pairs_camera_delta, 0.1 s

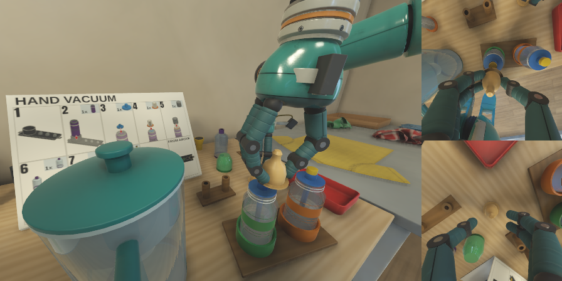R 145 59 430, -1 95 32, -19 32 -93, 50, tips 0 -34 145, 12 33 146, -12 33 147. L 89 39 198, -7 93 37, 99 3 13, 24, tips 0 22 145, 12 -19 146, -12 -20 146. Base. Head -5 21. Camera 1063, 0 -94 -35

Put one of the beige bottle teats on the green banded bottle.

R: position x=+0 y=+1 z=+0 thumb thumb_x=+0 thumb_y=+0 thumb_z=-1 index index_x=+0 index_y=+0 index_z=+0 middle middle_x=+0 middle_y=+1 middle_z=+0 | L: position x=-2 y=-3 z=+17 rotation rx=-0.1 ry=+0.0 rz=+0.0 grip=-15 thumb thumb_x=+0 thumb_y=-7 thumb_z=-2 index index_x=+0 index_y=+5 index_z=-1 middle middle_x=+0 middle_y=+5 middle_z=-1
